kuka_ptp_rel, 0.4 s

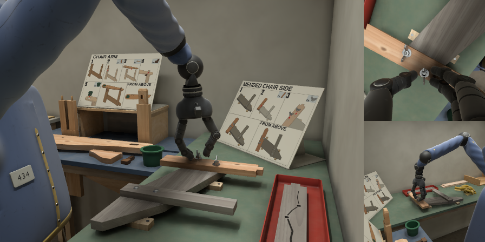R joints 134 4 -105 108 -65 34 4, 591 185 882, 8 1 -100, -98 -21 -8, 29, tips 0 -28 176, 15 24 178, -15 24 178. Torso joints 351. Base. Camera 676 -729 1175, -14 97 -21, 99 14 -1

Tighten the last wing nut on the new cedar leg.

PTP_REL {A1 -0.15, A2 -0.19, A3 -0.15, A4 -1.25, A5 -0.49, A6 2.35, A7 -1.12}
GRIP(34.9)
SET_index({index_x 0.0, index_y -1.1, index_z 0.0})
